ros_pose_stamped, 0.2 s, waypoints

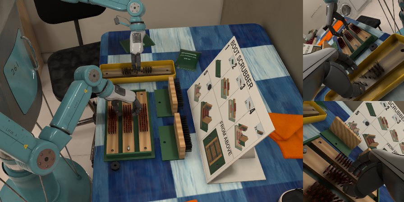R 439 -1 819, 0 0 -100, 100 -2 0, 33, tips 15 23 124, 24 70 125, 7 72 125. L 486 270 815, 1 0 -100, 1 100 0, 40, tips 15 -19 124, 24 -74 125, 7 -74 125. Base. Camera 488 -765 1677, 4 69 -73, 100 -7 -2
right_pose: {position: {x: 0.4389, y: -0.0010, z: 0.8191}, orientation: {x: 0.714, y: 0.700, z: 0.000, w: 0.001}}
right_gripper: {position: 0.0327}
right_thumb: {thumb_x: 0.0146, thumb_y: 0.0232, thumb_z: 0.1242}
right_index: {index_x: 0.0241, index_y: 0.0698, index_z: 0.1253}
right_middle: {middle_x: 0.0066, middle_y: 0.0721, middle_z: 0.1251}
left_pose: {position: {x: 0.4862, y: 0.2699, z: 0.8154}, orientation: {x: 0.003, y: 1.000, z: 0.001, w: 0.005}}
left_gripper: {position: 0.0400}
left_thumb: {thumb_x: 0.0153, thumb_y: -0.0192, thumb_z: 0.1243}
left_index: {index_x: 0.0239, index_y: -0.0741, index_z: 0.1255}
left_middle: {middle_x: 0.0067, middle_y: -0.0743, middle_z: 0.1250}
base: {forward: 0.0000, left: 0.0000, turn_left: 0.000}

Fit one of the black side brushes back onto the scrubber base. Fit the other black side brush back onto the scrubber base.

right_pose: {position: {x: 0.4389, y: 0.0000, z: 0.8301}, orientation: {x: 0.713, y: 0.701, z: 0.000, w: 0.001}}
right_gripper: {position: 0.0328}
right_thumb: {thumb_x: 0.0148, thumb_y: 0.0230, thumb_z: 0.1242}
right_index: {index_x: 0.0241, index_y: 0.0708, index_z: 0.1253}
right_middle: {middle_x: 0.0066, middle_y: 0.0710, middle_z: 0.1249}
left_pose: {position: {x: 0.4862, y: 0.2698, z: 0.8254}, orientation: {x: 0.003, y: 1.000, z: 0.000, w: 0.004}}
left_gripper: {position: 0.0402}
left_thumb: {thumb_x: 0.0154, thumb_y: -0.0196, thumb_z: 0.1243}
left_index: {index_x: 0.0238, index_y: -0.0736, index_z: 0.1255}
left_middle: {middle_x: 0.0066, middle_y: -0.0737, middle_z: 0.1250}
